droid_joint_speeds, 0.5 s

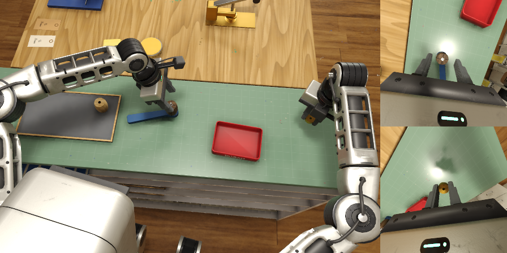R joints 106 41 -101 54 -80 97 -147, 561 -362 96, 0 0 -100, -35 -94 0, 23. L joints 114 23 -111 80 124 -65 -30, 518 34 95, 7 -35 -94, -98 -19 0, 54. Torso joints 353. Base. Camera 140 -127 843, 38 10 -92, 26 -97 0

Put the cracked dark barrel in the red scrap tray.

[0.00, 0.00, 0.00, 0.00, 0.00, 0.00, 0.00, 1.00, -0.13, -0.01, -0.10, 0.05, -0.08, 0.19, 0.00, 0.51, 0.000, 0.000, 0.000, 0.000]
